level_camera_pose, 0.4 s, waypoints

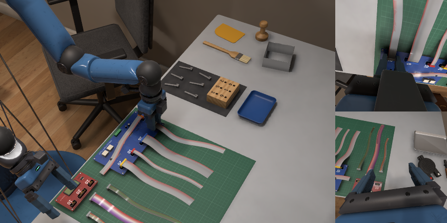R -312 1008 614, 63 71 -33, -26 -20 -94, 94. L -85 1109 959, 0 100 0, -52 0 -85, 24. Camera 1946, -3 74 67, 100 4 0
R422752403563571467474480406094 L479777490500600500448500415024

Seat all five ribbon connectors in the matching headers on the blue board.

R423752403563571467474480406094 L479779490499600500448500415000
